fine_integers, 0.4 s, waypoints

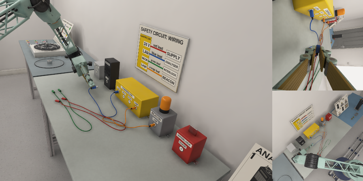R 750 -204 85, -45 -83 -32, -40 -13 91, 12. Base. Camera -106 -872 626, 82 34 -46, 43 -90 11
75021,-20380,8461,17491,-7322,-1388,1171,0,0,0

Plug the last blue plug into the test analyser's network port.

86358,-15319,7153,16533,-1968,-1501,2,-9,-18,-2
